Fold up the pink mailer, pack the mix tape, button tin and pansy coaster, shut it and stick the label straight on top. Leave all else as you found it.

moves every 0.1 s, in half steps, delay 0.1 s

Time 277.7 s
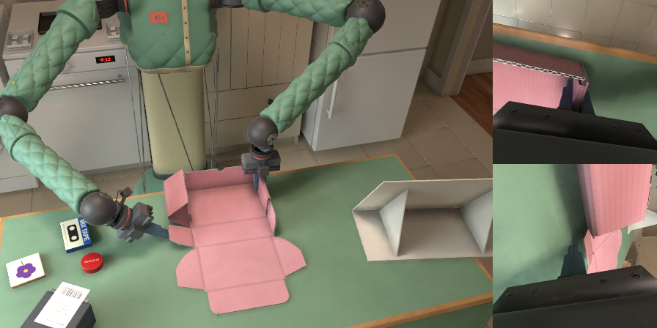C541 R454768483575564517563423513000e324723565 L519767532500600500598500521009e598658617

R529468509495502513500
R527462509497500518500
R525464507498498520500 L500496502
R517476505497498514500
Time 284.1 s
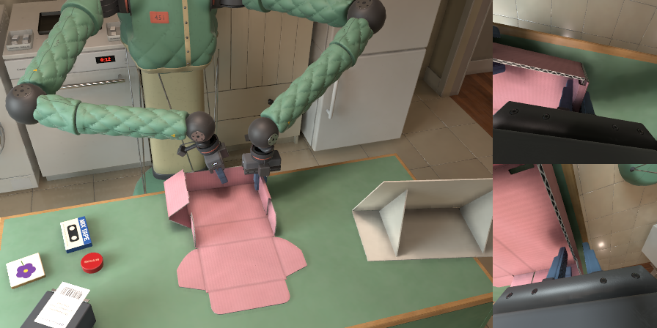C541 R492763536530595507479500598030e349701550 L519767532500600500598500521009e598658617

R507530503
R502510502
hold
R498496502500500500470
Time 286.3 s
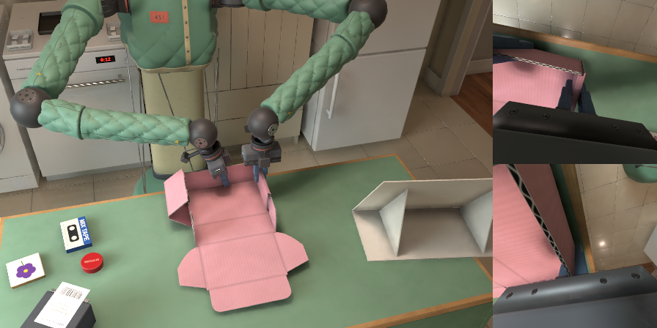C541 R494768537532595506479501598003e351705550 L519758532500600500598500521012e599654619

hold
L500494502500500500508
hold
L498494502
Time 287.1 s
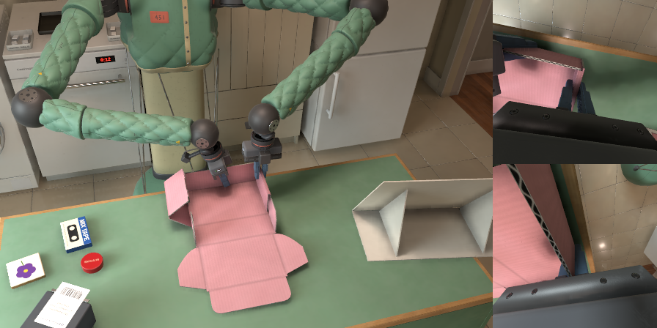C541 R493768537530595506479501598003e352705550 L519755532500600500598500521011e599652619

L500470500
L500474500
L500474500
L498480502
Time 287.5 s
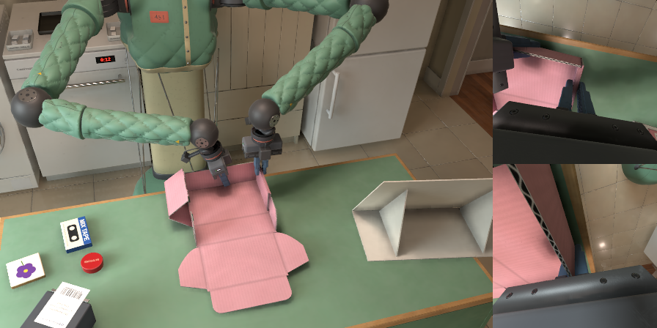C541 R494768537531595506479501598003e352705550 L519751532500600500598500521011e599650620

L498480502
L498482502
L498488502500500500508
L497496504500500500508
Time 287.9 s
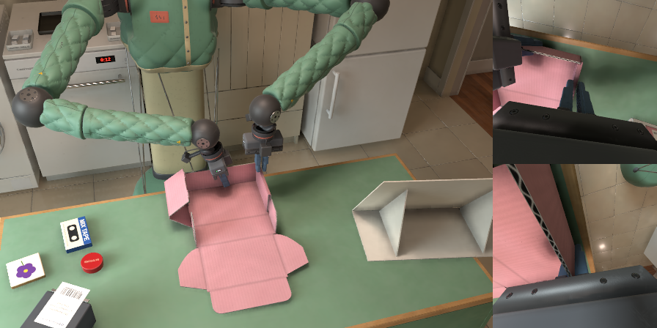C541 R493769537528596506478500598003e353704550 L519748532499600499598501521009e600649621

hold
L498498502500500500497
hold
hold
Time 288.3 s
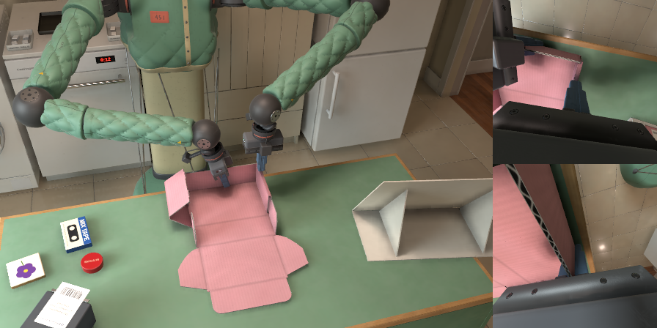C541 R493769537528596506478500598003e353704550 L519748532499600499598501521000e600649621

hold
R498496502500500500500
hold
hold
hold
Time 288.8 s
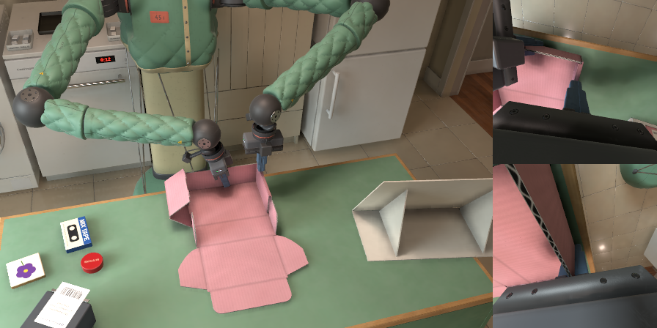C541 R493769537528596506478500598003e353704550 L519748532499600499598501521000e600649621

hold
R498498502 L495494515500500498526
R498500502 L491494527
R497502504 L491496527
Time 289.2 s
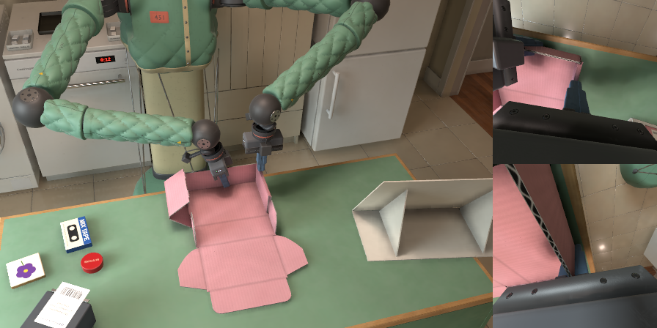C541 R493769537528596506478500598003e353704550 L519748533499600500598501521006e600649622

R497502504 L494500521
L495500513
R500500502 L497502506
L498512500
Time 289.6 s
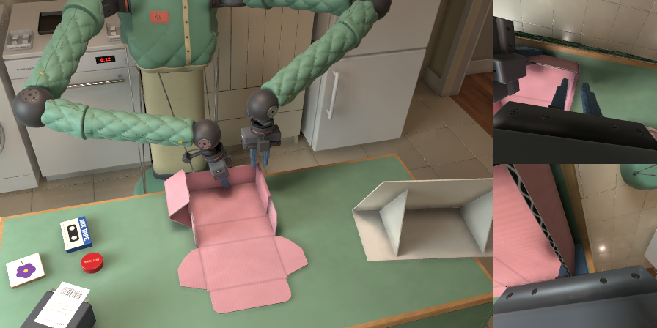C541 R493770537527596506478500598003e353704550 L518748537500600500598500521026e601649623

L498524500
L498528502e489518482
L497526504e489516482
L497514504
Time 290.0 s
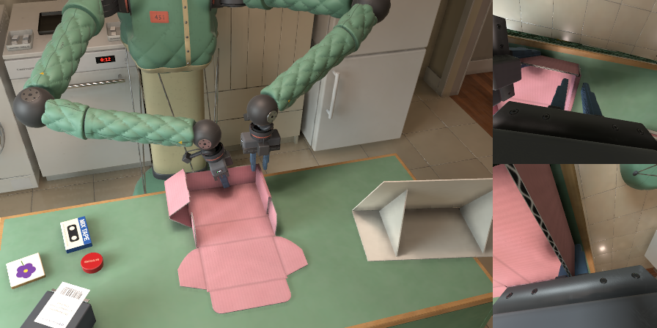C541 R493770537526596505478500598003e354704550 L518752537500600500598500521026e601651622

hold
hold
hold
hold
hold
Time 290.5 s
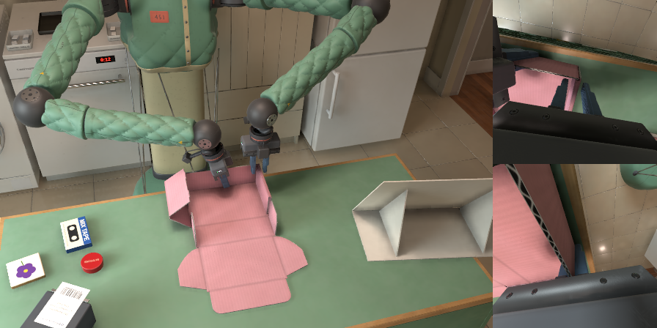C541 R493770537527596506478500598003e354704550 L518755537500600500598500521026e601652622

L496496501
L494496499
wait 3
L497498504500500500494
hold
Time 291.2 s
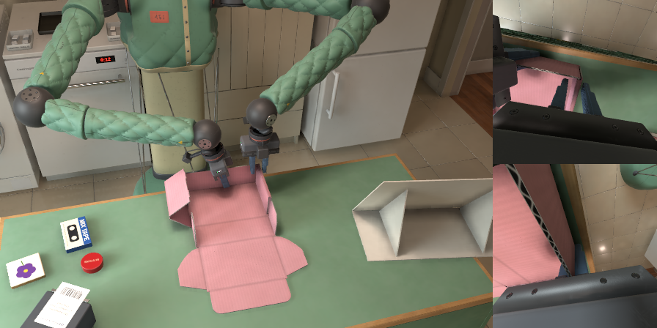C541 R493770537527596505478500598003e354704550 L518755537500600500598500521026e600652621

hold
L498496502500500500494
hold
L498496502500500500495
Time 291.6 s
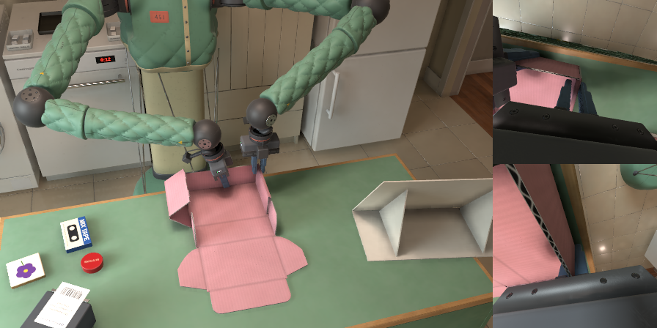C541 R493770537527596505478500598003e354704550 L518755537500600500598500521014e600652621

hold
L496496501500500500497
hold
hold
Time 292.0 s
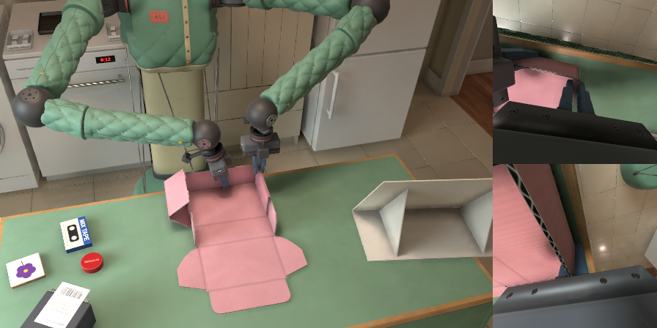C541 R493770537527596505478500598003e353704550 L518755537500600500598500521009e600652621

hold
L494496501500500500497
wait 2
L496492501
L496488501
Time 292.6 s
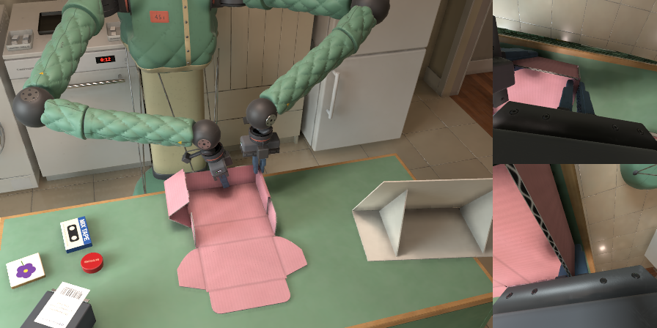C541 R493770537527596506478500598003e353704550 L518755537501600500598499521009e600652621

L494482501
L494480501
L493478503
L495476503
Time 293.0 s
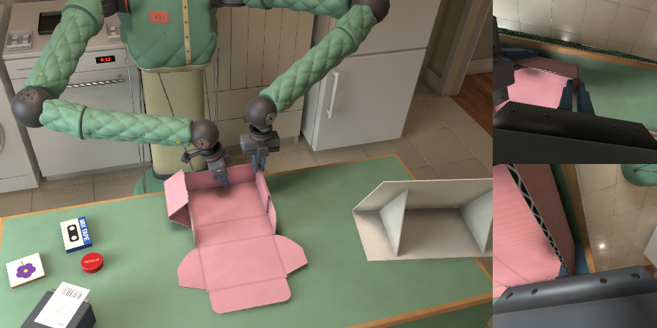C541 R493769537530595506478501598003e352705550 L518753537501600500598499521009e600651621

L496474501500500502504
L496474501
L496472501
L496472501
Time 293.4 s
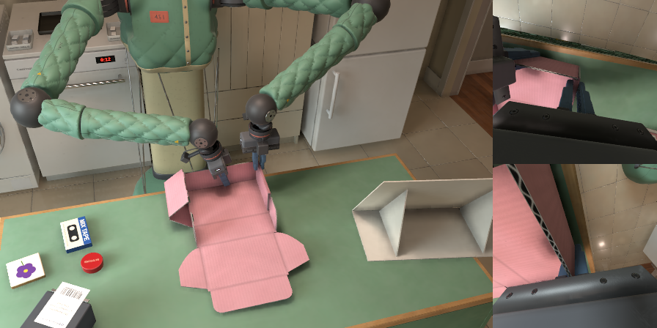C541 R494767537532595506478501598003e351705550 L518751537501600500598499521009e601650622

L496470501
L498470502
L498470500
L498472500e496492497
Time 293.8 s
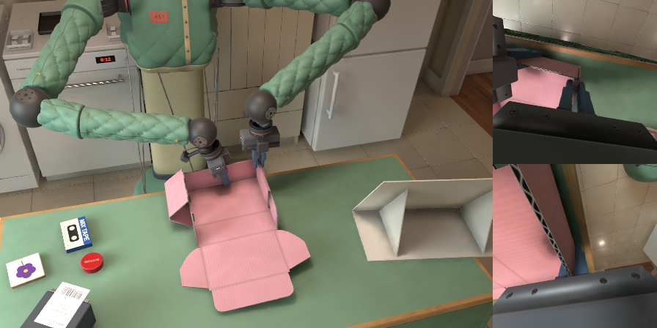C541 R494766537533594506478502598003e351705550 L518749537501600500598499521010e601650622

L498474500500500502504
hold
L498464502
hold
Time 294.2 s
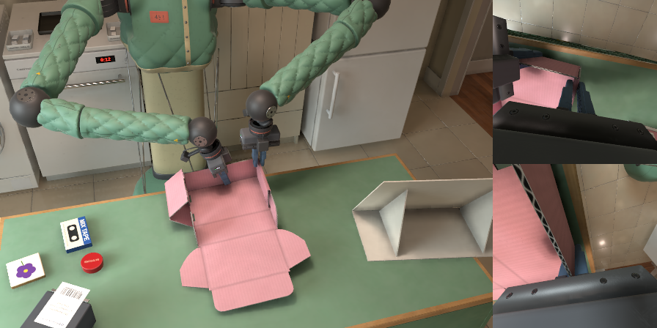C541 R494766536533594506478502598003e351705550 L518747537500600500598500521011e601649623

L498490502
L498484502
L499506504500500500497
hold
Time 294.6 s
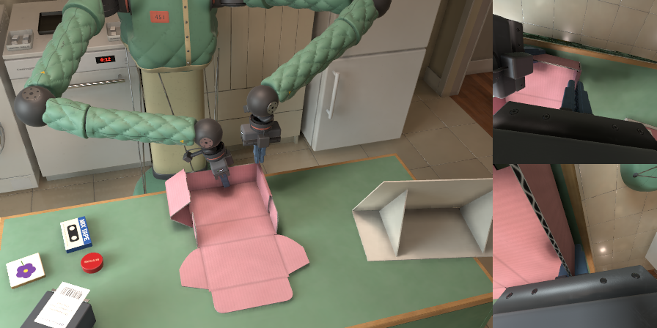C541 R493769537525597505478501598003e354703549 L518743537500600499598500522004e601648624

hold
R498502502
R498496502500500500500 L498496502
hold
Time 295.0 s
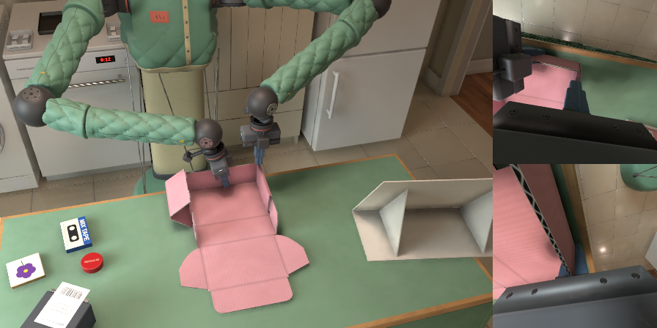C541 R493769537525597505478501598003e354703549 L518745537500600500598500521000e601648623

hold
hold
hold
R497496504500500500509
hold
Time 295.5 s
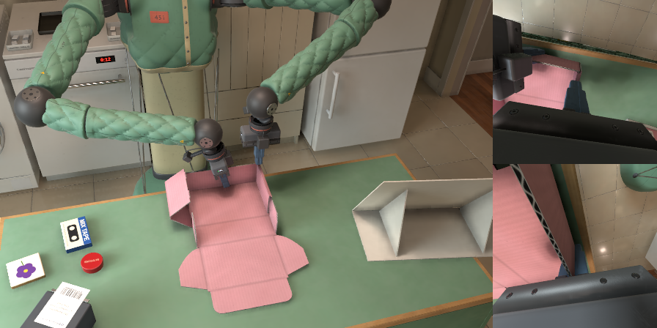C541 R493769537525597505478501598003e354703549 L518745537500600500598500521000e601648623

hold
hold
hold
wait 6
R496498501500500498490 L501500496501500492526
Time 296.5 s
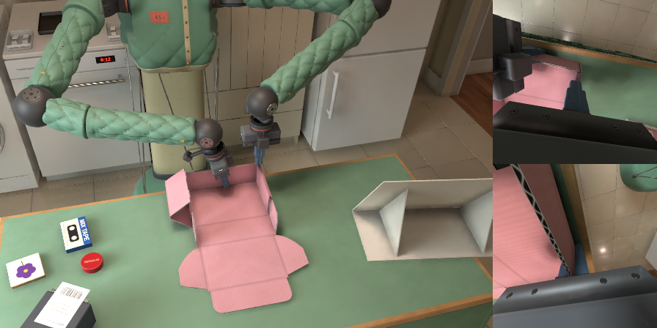C541 R493769537525597505478501598003e355703549 L518745537500600500598500521000e601648624

L504504491503500484500
L502508490506500481500
R498496502500500500500 L501508494506500481500
L500504498502500488500
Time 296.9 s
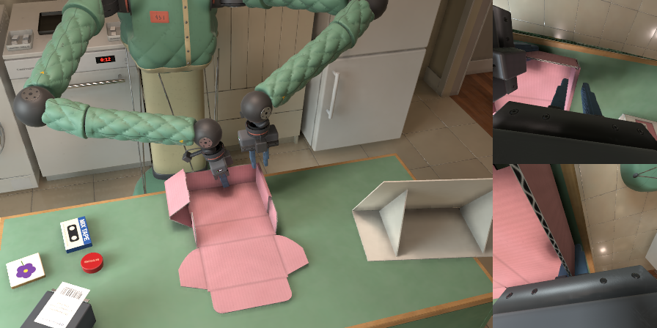C541 R493769537525597505478501598003e354703549 L519747535510599503597490521026e597647619

L500502500
L500512502
L498522502
L498524502
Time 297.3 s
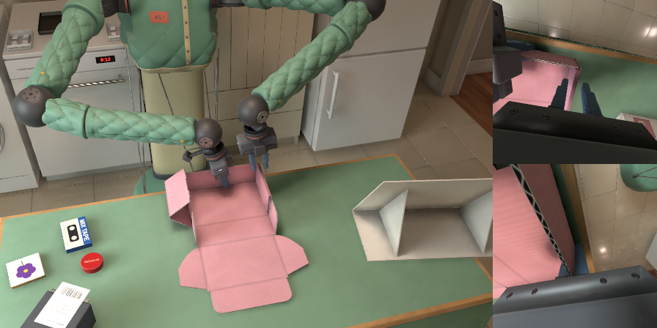C541 R493769537525597505478501598003e354703549 L519750535513599503597486521026e595647616

L496520501e487514481
R498498502 L496510501
hold
hold
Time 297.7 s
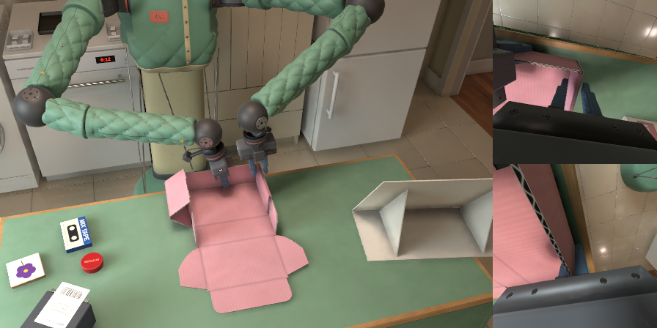C541 R493769537525597504478501598003e354703549 L519754534514599503597486521026e594648615

hold
hold
L501496504
L503496507500498500474
L503496507
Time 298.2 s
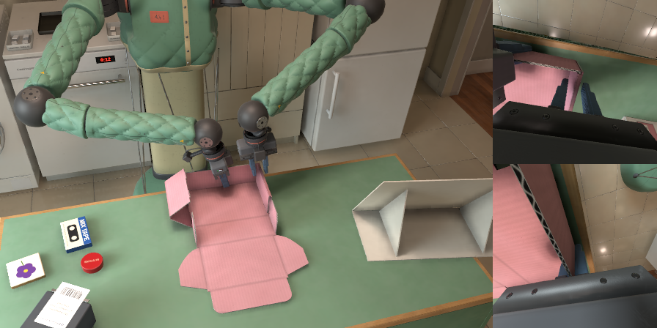C541 R493769537525597504478501598003e354703549 L519754535513599503597486521026e595648615

hold
hold
hold
L500498502
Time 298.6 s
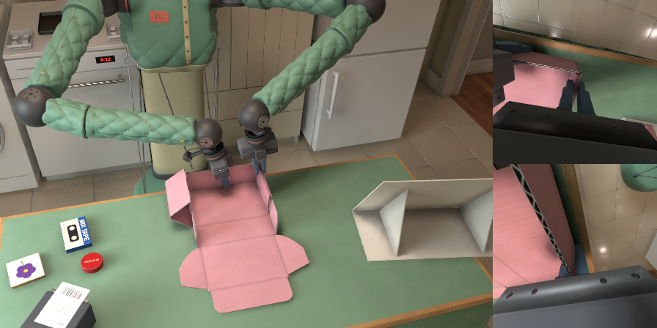C541 R493769537525597504478501598003e354703549 L519753535513599503597487522010e595649616

hold
hold
L500496502499500504500
L500494502498500512500
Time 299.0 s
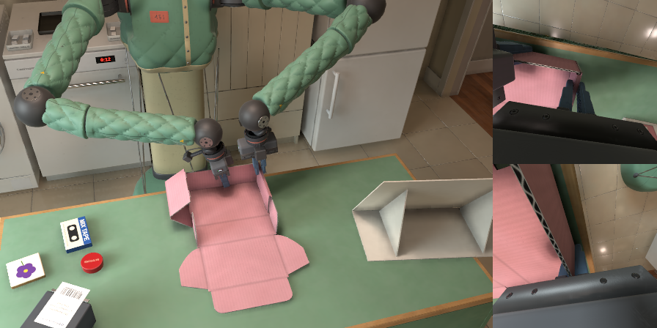C541 R493769537525597504478501598003e354703549 L519754535512599503597488522009e595649616

L502494502497500516500
L500494502497500516500
L500492502495500517500
L498492502495500517500
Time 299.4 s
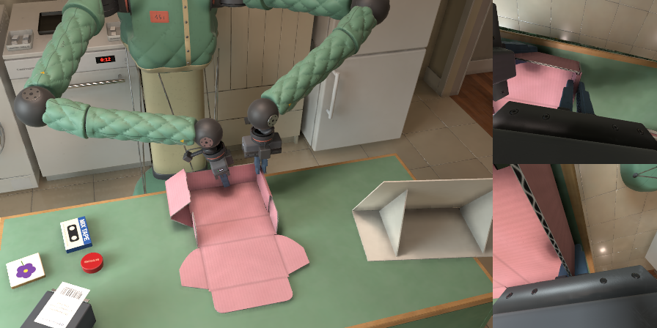C541 R493769537525597505478501597003e354703549 L519753535500600500598500522008e600652621

L498490502494500521500
L498490502494500523500
L498490502493500525500e518528522
L498490500493500525500
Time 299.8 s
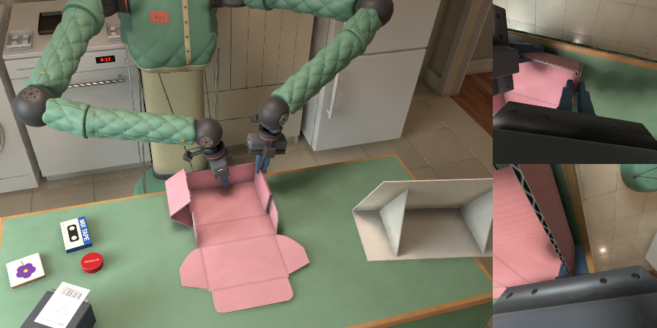C541 R493769537525597505478501597003e354703549 L519753535485599497596515522010e606657627

L498490500493500527500
L498490502493500525500
L500490502495500517500
L498490502
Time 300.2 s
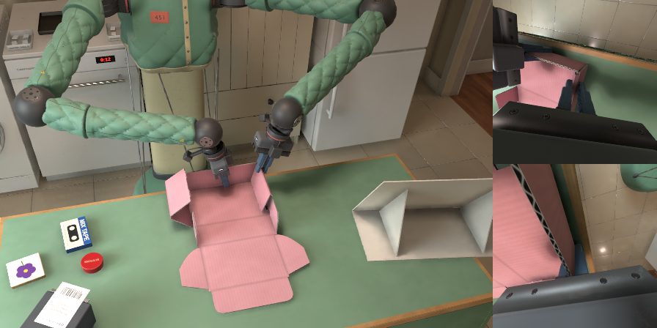C541 R493769537525597505478501597003e354703549 L519752535469595493592532521012e611662634

hold
hold
L500492502500500502528
hold
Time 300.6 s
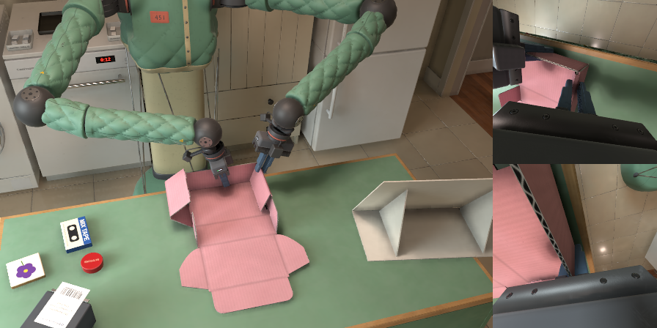C541 R493769537526597505478501597003e354703549 L519752535467594492592533521012e611663635

hold
hold
hold
hold
